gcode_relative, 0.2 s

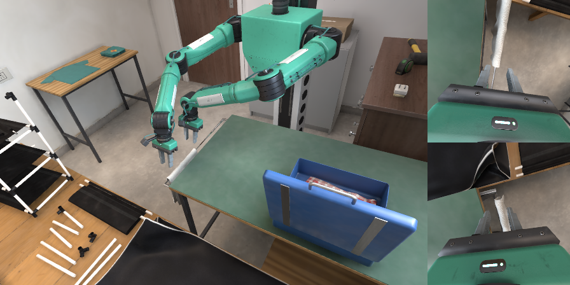R 801 -89 809, 21 5 -98, 14 -99 -2, 39. L 622 -121 809, 15 -7 -99, 20 -97 10, 38. Base. Camera 1192 695 1610, -50 -57 -65, -68 72 -11

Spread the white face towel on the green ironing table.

T1 G91 G1 X-0.8 Y0.6 Z-3.3
T2 G91 G1 X-0.1 Y-0.6 Z-3.0
